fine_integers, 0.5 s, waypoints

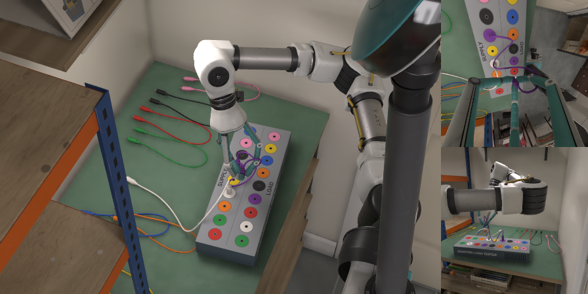R 415 -292 169, -31 18 -93, -84 42 36, 7, tips 0 -11 197, 8 6 198, -8 5 197. Base. Camera 89 587 1486, 24 -56 -79, -92 -39 -1
41496,-29203,16867,15379,-24915,-4774,750,0,-1115,19713,843,550,19753,-764,517,19708,0,0,0

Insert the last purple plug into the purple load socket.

38197,-30333,10873,14512,-24823,-5030,907,0,473,19118,-1263,-740,18752,1259,-587,18747,-3,-4,2
